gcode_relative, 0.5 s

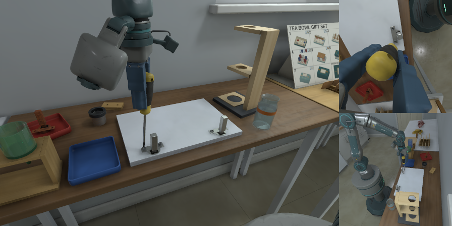R 450 76 166, 0 0 -100, -80 59 0, 30. Base. Camera 88 210 378, 73 -43 -53, -50 -86 1

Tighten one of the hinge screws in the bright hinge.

G91 G1 X0.7 Y-0.1 Z-0.7 A-0.1 B0.3 C58.1 S20.4
